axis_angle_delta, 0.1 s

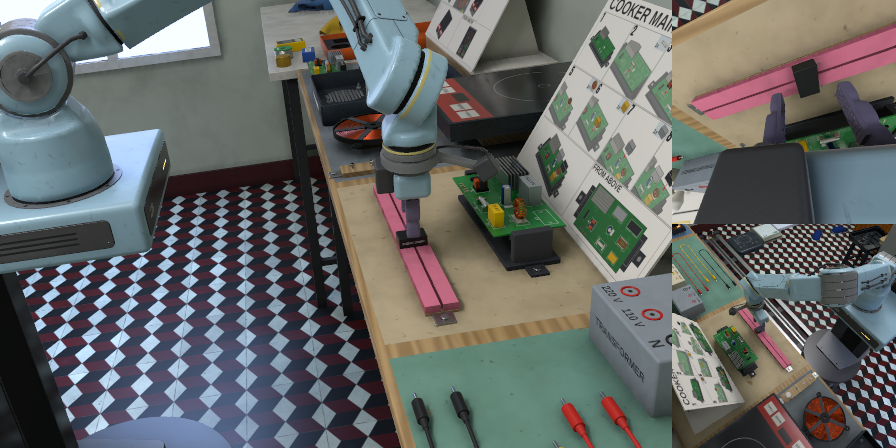R 533 -207 56, 0 10 -100, 10 99 10, 52. Camera 383 -993 469, 6 89 -45, 99 -12 -10

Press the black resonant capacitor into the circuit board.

position: -0.8 0.1 -0.1; rotation: 0.35 0.13 -0.93 20.0
